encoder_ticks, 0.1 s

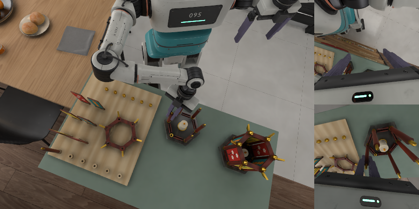R joints 96 24 -98 106 -102 95 -51, 464 -121 966, 23 -25 -94, 73 68 0, 15. L joints 125 61 -73 129 136 -112 81, 242 236 1183, 0 0 -100, 0 100 0, 128. Torso joints 390. Base. Camera 674 -260 1772, -32 10 -94, 16 99 5
3144,2321,932,3255,892,3134,1462,15,3471,2742,1213,3521,3599,773,2966,128,390,0,0,2048

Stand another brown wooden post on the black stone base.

3141,2321,930,3255,889,3132,1464,0,3471,2742,1213,3520,3598,773,2965,128,390,0,0,2048
